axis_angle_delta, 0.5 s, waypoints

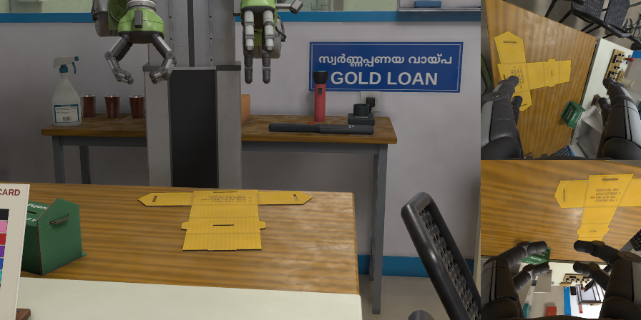R 495 -69 254, 37 0 -93, 0 100 0, 36, tips 18 -26 130, 18 26 130, -18 26 130, -18 -26 130. L 537 167 297, 50 -1 -87, 87 0 50, 126, tips 18 74 147, 18 -74 147, -18 -74 147, -18 74 147. Base. Camera 1882 119 442, -97 1 -25, 1 100 -1

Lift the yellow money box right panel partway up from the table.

right position: 0.1 0.0 -12.5; rotation: -0.33 0.90 -0.28 0.1; gripper: 3.6; thumb: 0.0 0.0 0.0; index: 0.0 0.0 0.0; middle: 0.0 0.0 0.0; ring: 0.0 0.0 0.0
left position: 0.1 0.0 -12.6; rotation: -0.10 0.89 -0.44 0.1
base: 0.0 0.0 0.0
